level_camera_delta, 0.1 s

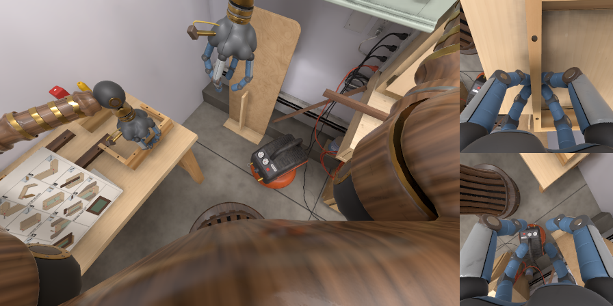R -18 416 454, -21 97 -8, 41 16 90, 55, tips 0 -37 179, 38 0 179, 0 38 179, -38 0 179. L -363 685 379, 0 100 0, -98 0 -21, 20, tips 0 21 177, 19 -4 176, 4 -18 177, -18 4 176. Base. Camera 744, 0 91 42, 100 0 0

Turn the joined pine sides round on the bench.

R500500500t500500500i501500500m500500500r500500500 L499490500500500500485t500484491i480512488m490522487r518489489 B500500500
